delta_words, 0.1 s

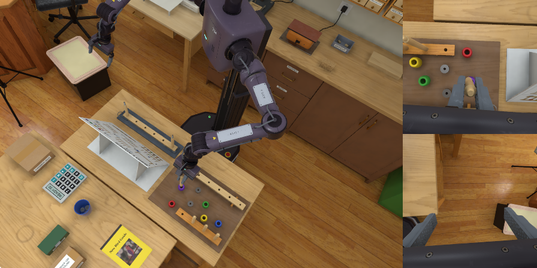R -438 1214 1083, -33 94 -10, -83 -24 51, 110. L 22 1262 431, -22 94 -28, -78 0 62, 15. Base. Camera 2326, 8 88 47, 100 -9 0

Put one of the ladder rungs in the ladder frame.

R right 0 L left 6 down 2 away 53 tipaway 1 cw 6 close 15 B500500500
